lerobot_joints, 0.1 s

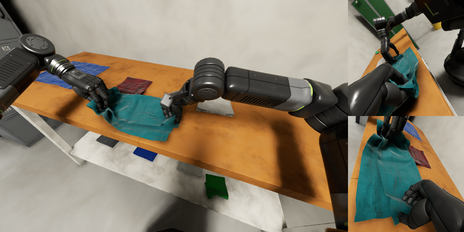R joints 116 40 -87 114 76 -70 49, 521 -73 896, 0 0 -100, 87 48 0, 27, tips 15 26 124, 21 68 125, 4 68 125, -12 68 122, -27 70 109. L joints 105 30 -69 47 127 -106 -83, 590 189 921, -8 -20 -98, 38 90 -21, 0, tips 8 -47 121, 20 -53 126, 3 -59 127, -13 -47 121, -28 -50 109. Torso joints 137. Head -10 30. Camera 205 -15 1213, 71 -15 -69, -16 -99 4
{"right_j1.pos": 116.1, "right_j2.pos": 40.5, "right_j3.pos": -87.4, "right_j4.pos": 113.9, "right_j5.pos": 75.5, "right_j6.pos": -70.1, "right_j7.pos": 48.8, "right_grip.pos": 28, "right_thumb_x.pos": 14.9, "right_thumb_y.pos": 25.6, "right_thumb_z.pos": 124.2, "right_index_x.pos": 21.4, "right_index_y.pos": 67.9, "right_index_z.pos": 125.2, "right_middle_x.pos": 3.8, "right_middle_y.pos": 67.5, "right_middle_z.pos": 125.1, "right_ring_x.pos": -12.5, "right_ring_y.pos": 68.2, "right_ring_z.pos": 121.5, "right_little_x.pos": -27.5, "right_little_y.pos": 69.9, "right_little_z.pos": 109.0, "left_j1.pos": 104.5, "left_j2.pos": 30.2, "left_j3.pos": -68.6, "left_j4.pos": 47.1, "left_j5.pos": 126.8, "left_j6.pos": -106.5, "left_j7.pos": -82.7, "left_grip.pos": 0, "left_thumb_x.pos": 8.4, "left_thumb_y.pos": -46.8, "left_thumb_z.pos": 120.8, "left_index_x.pos": 20.2, "left_index_y.pos": -53.1, "left_index_z.pos": 125.7, "left_middle_x.pos": 3.4, "left_middle_y.pos": -58.6, "left_middle_z.pos": 126.9, "left_ring_x.pos": -12.9, "left_ring_y.pos": -47.5, "left_ring_z.pos": 121.3, "left_little_x.pos": -27.6, "left_little_y.pos": -49.5, "left_little_z.pos": 109.4, "t1.pos": 136.6, "pan.pos": -9.8, "tilt.pos": 29.7}

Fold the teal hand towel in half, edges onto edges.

{"right_j1.pos": 115.9, "right_j2.pos": 40.1, "right_j3.pos": -87.4, "right_j4.pos": 113.3, "right_j5.pos": 75.7, "right_j6.pos": -70.1, "right_j7.pos": 48.5, "right_grip.pos": 21, "right_thumb_x.pos": 14.8, "right_thumb_y.pos": 28.9, "right_thumb_z.pos": 124.2, "right_index_x.pos": 21.4, "right_index_y.pos": 64.0, "right_index_z.pos": 125.2, "right_middle_x.pos": 3.8, "right_middle_y.pos": 62.6, "right_middle_z.pos": 125.1, "right_ring_x.pos": -12.5, "right_ring_y.pos": 63.2, "right_ring_z.pos": 121.5, "right_little_x.pos": -27.5, "right_little_y.pos": 65.0, "right_little_z.pos": 109.0, "left_j1.pos": 104.5, "left_j2.pos": 30.2, "left_j3.pos": -68.6, "left_j4.pos": 47.2, "left_j5.pos": 126.8, "left_j6.pos": -106.5, "left_j7.pos": -82.7, "left_grip.pos": 0, "left_thumb_x.pos": 18.4, "left_thumb_y.pos": -68.5, "left_thumb_z.pos": 109.9, "left_index_x.pos": 19.6, "left_index_y.pos": -34.2, "left_index_z.pos": 117.1, "left_middle_x.pos": 4.5, "left_middle_y.pos": -46.0, "left_middle_z.pos": 120.8, "left_ring_x.pos": -12.9, "left_ring_y.pos": -47.2, "left_ring_z.pos": 121.2, "left_little_x.pos": -27.1, "left_little_y.pos": -49.9, "left_little_z.pos": 108.8, "t1.pos": 136.5, "pan.pos": -9.9, "tilt.pos": 29.8}
